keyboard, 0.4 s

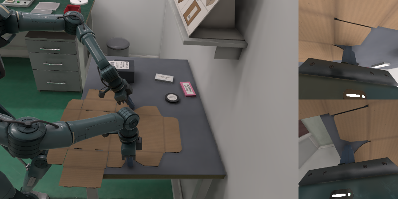R -9 772 576, 8 99 -9, -2 9 100, 0. L -22 770 903, 47 88 10, -2 -11 99, 0. Base. Camera 1605, 5 63 78, 100 -8 0

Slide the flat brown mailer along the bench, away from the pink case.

B -12 -9 0.4
